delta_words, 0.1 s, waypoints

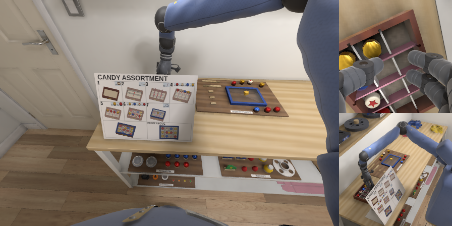R -38 491 620, -10 98 -19, -47 -22 -86, 33, tips 0 -29 177, 15 27 178, -15 27 178. Base. Camera 554, 0 75 67, 100 0 0

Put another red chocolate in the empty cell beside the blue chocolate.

R left 3 up 10 away 1t500500500i500500500m500500500 B500500500
